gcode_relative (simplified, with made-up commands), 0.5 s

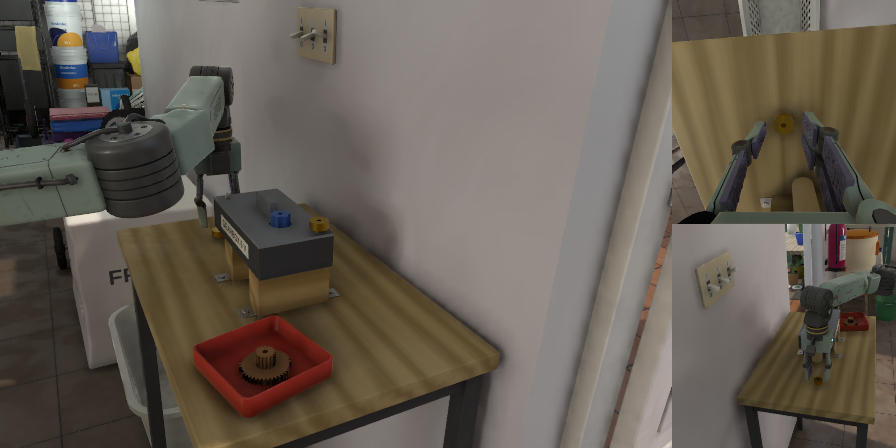R 766 38 824, 0 0 -100, 95 -33 0, 45. Camera 263 -825 1214, 63 67 -38, 74 -67 3

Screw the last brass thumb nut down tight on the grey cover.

G91 G1 X-1.1 Y-0.6 Z-20.2
